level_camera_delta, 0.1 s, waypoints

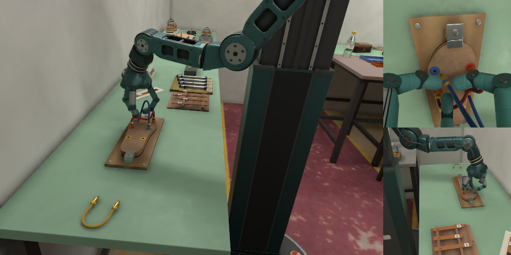R -148 399 835, 9 99 -12, 79 -15 -59, 19, tips 0 -17 137, 15 9 136, -17 10 138. Base. Camera 458, 3 46 89, 100 -6 0

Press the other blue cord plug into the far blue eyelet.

R504505497501500499499t500500500i500500500m500500501 B500500500
